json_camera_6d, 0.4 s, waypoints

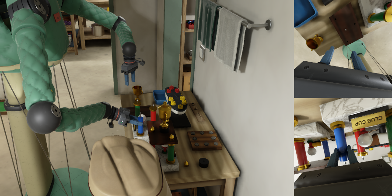R -38 129 1609, 90 32 30, -13 -45 88, 27. L -104 -101 1846, 0 89 46, -54 39 -75, 55. Base. Camera 980, 0 -89 -46
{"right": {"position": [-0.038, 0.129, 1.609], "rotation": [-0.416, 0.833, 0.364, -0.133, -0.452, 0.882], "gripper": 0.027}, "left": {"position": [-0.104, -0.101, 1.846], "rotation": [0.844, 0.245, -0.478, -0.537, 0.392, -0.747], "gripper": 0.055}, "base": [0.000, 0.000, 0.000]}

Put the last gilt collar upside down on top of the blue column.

{"right": {"position": [-0.038, 0.131, 1.610], "rotation": [-0.418, 0.832, 0.364, -0.133, -0.452, 0.882], "gripper": 0.042}, "left": {"position": [-0.104, -0.101, 1.846], "rotation": [0.844, 0.245, -0.478, -0.537, 0.392, -0.747], "gripper": 0.055}, "base": [0.000, 0.000, 0.000]}
